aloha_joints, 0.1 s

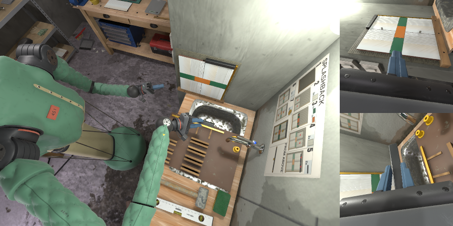R joints 86 46 -104 117 12 -64 -30, 845 -138 257, 89 8 -45, -32 -58 -75, 21. L joints -9 18 -19 129 -49 -27 137, 657 170 194, 98 -6 17, 18 16 -97, 0. Torso joints 867. Base. Camera 735 -379 1053, -5 38 -93, 99 -12 -10
[-0.160, 0.311, -0.325, 2.245, -0.860, -0.463, 2.396, 0.00, 1.495, 0.798, -1.807, 2.038, 0.217, -1.121, -0.532, 0.19, 0.867, 0.000, 0.000, 0.000]

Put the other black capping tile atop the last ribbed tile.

[-0.159, 0.311, -0.326, 2.246, -0.860, -0.464, 2.396, 0.00, 1.460, 0.756, -1.748, 2.076, 0.118, -1.166, -0.398, 0.00, 0.867, 0.000, 0.000, 0.000]
